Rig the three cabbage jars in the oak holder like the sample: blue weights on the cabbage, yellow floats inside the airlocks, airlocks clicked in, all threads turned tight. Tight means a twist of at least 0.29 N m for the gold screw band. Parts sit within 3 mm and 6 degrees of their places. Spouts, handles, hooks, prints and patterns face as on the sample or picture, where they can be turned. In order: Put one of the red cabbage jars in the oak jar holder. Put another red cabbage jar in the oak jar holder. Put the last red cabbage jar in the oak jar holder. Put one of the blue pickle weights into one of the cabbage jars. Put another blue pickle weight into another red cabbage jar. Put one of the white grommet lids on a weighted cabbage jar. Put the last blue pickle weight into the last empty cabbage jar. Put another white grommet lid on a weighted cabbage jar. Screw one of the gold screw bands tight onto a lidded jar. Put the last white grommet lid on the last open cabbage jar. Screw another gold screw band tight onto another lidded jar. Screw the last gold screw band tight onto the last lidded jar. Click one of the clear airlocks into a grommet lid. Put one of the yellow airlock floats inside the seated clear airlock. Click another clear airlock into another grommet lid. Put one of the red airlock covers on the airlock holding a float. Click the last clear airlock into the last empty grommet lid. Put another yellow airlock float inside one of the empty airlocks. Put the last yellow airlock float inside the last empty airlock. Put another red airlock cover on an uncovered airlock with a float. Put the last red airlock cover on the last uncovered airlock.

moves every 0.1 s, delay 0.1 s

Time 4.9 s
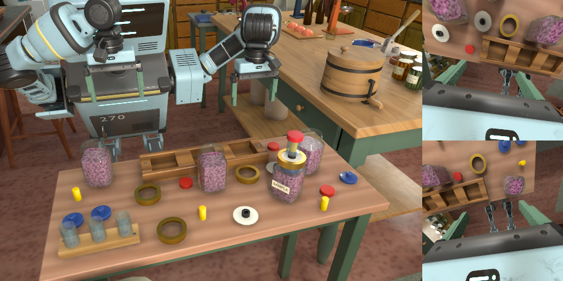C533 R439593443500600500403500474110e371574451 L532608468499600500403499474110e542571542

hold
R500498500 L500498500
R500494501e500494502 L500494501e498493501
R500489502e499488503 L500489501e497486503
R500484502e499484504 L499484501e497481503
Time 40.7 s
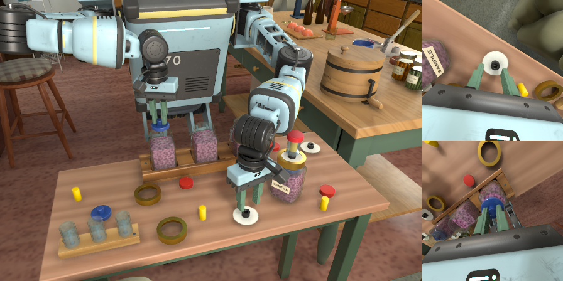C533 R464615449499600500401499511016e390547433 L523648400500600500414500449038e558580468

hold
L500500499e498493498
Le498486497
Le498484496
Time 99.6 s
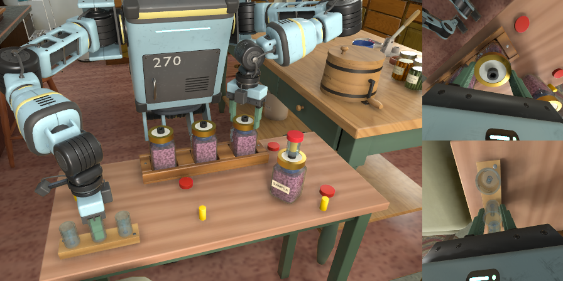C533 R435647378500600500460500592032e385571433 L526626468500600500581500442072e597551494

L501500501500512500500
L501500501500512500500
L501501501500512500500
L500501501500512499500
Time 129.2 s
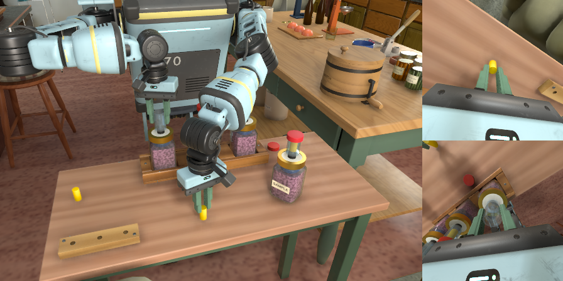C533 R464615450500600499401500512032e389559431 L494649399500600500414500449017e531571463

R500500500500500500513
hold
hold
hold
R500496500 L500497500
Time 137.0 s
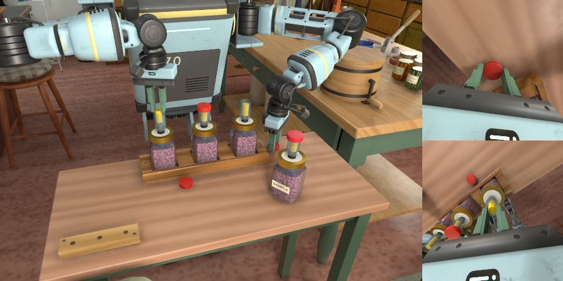C533 R463606450500600500401500512017e389554432 L554657481500600500451500413040e612567519

hold
R500500500500500500510
hold
hold
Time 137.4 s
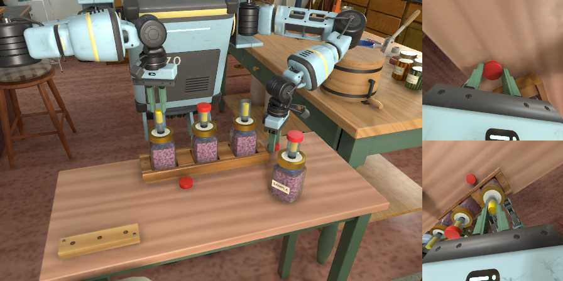C533 R463606450500600500401500512024e389554432 L554657481500600500451500413040e612567519

hold
R500498500 L500499500
R500492500 L500492500
R501485498500499499530 L500482500
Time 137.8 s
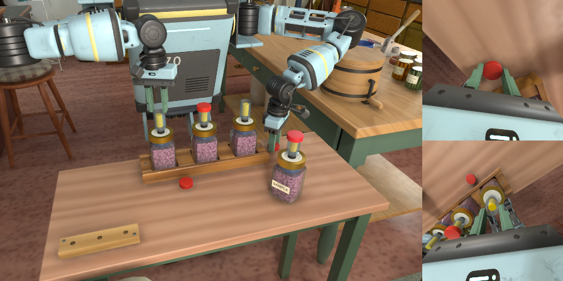C533 R463606450500600500401500512027e389554432 L554657481500600500451500413040e612567519

R508483492500494499500 L500468500e503485509
R515487485500488500500 L499456499e503479510
R524500478500486501500e521500495 L497451498e503479509
R528515474500487501500e526507494 L495450498e501479506
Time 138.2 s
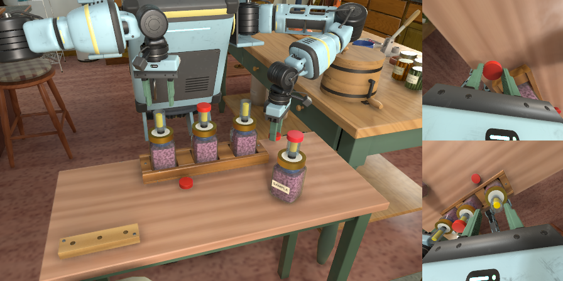C533 R467599447501600500400501503057e391551432 L554643480500600499451500413040e613561523

R526529475500489500500 L493450496e499477502
R521539479500490499500 L490451495e497477496
R516546484499492499500 L485451493e493475490
R512548489499494500500 L481454491
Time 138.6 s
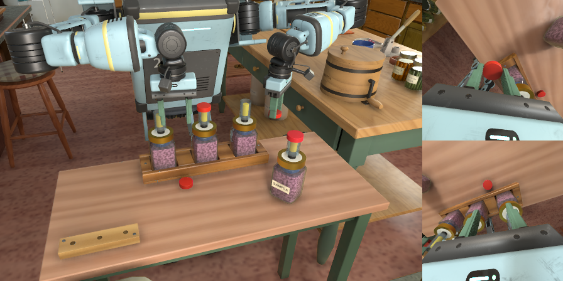C533 R478611436500600501401500485057e401558429 L551621479500600500451500413040e613552524

R508550493500494500500 L475459488
R506551495500495500500 L468465485500500501500
R503550497499496499500e505523502 L462478481
R502546499499497499500 L460490480
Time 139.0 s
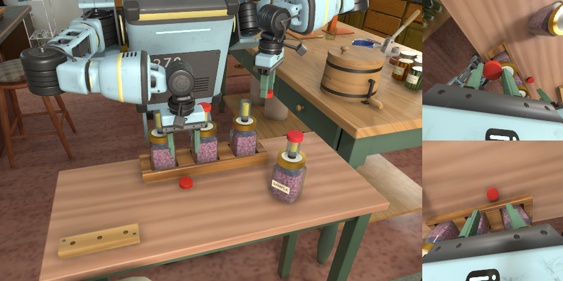C533 R482632433500600501403500476057e405570428 L540603474501600500451500413040e606540514

R501536500500498500500 L469501485
R500524501500499500500 L482508492
R500510500 L493506496
R500503501
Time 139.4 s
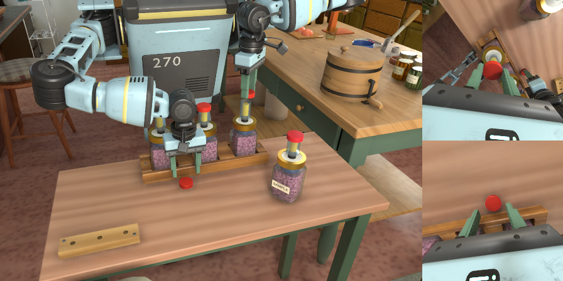C533 R482648432500600500404500473057e407578429 L527602468500600500451500413040e597536500

R500500500 L500500500
hold
R500501499 L500501500
R499507499 L500504500
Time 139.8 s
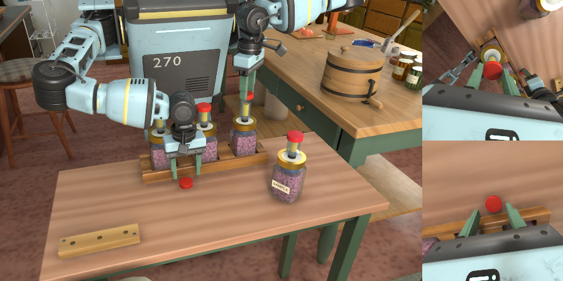C533 R482649432500600500404500473057e407578429 L526602467500600500451500413040e596536499

R498514499 L500508501
R498517498 L500509501
R499517499500500500472 L500509500
R500511500 L500509500
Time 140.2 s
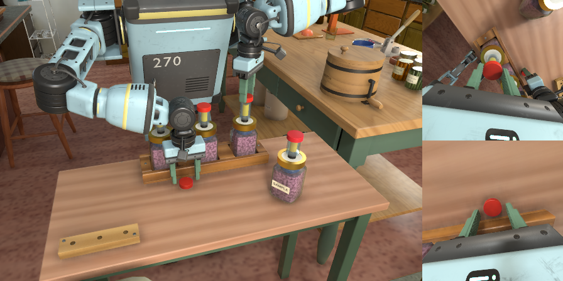C533 R482654432500600500404500473057e407581430 L526605468500600500451500413040e596538499

L500509500e498500498
L500509501
L500508501
L500506501
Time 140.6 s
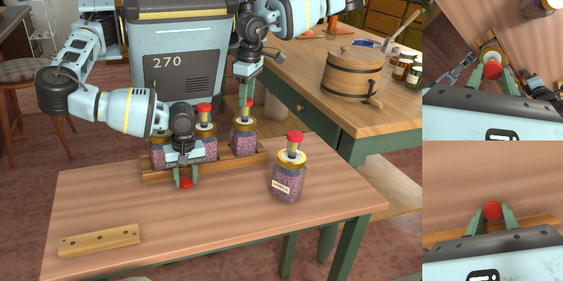C533 R482657432500600500404500473040e407582430 L526608467500600500451500413040e596538498

hold
L500503501
L500501501
hold
L500500501
hold
